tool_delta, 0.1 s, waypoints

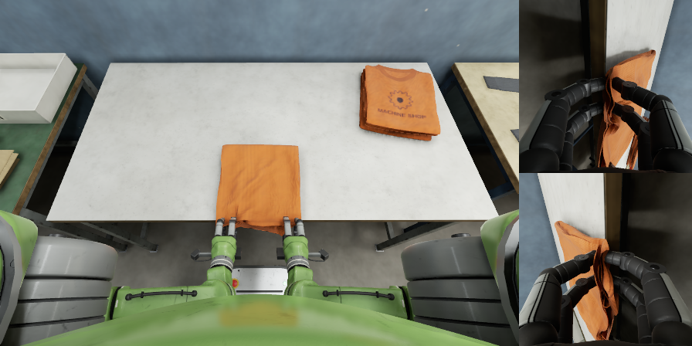R 101 763 203, -1 54 84, 0 84 -54, 3, tips 19 -13 145, 18 6 142, -18 7 142, -18 -14 145. L -99 763 203, 0 54 84, 0 -84 54, 4, tips 19 14 145, 18 -6 142, -18 -8 143, -18 11 144. Base. Head 0 63. Camera 773, 0 89 45, 100 0 0

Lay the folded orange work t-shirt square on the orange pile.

R502500502501500500497t500512495i500489495m500488495r500519491 L500500501499500500496t500489495i500512494m500513494r500484493 B500500500
